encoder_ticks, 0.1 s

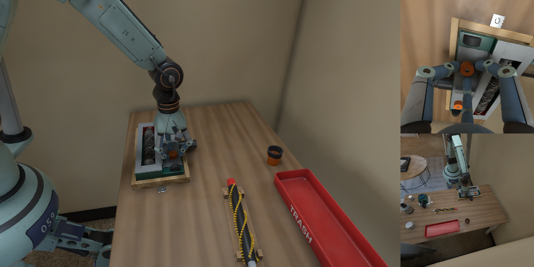R joints -19 17 115 -6 38 -146, 389 137 64, 0 0 -100, -98 19 0, 34, tips 0 -25 146, 22 12 146, -21 12 146. Torso joints 146. Base. Camera 455 -423 517, 3 82 -57, 100 -4 -1
1835,2240,3352,1981,2480,385,34,0,-25,146,22,12,146,-21,12,146,146,0,0,2048

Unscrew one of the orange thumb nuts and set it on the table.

1836,2236,3353,1984,2482,717,37,0,-26,147,24,13,146,-22,13,146,146,0,0,2048
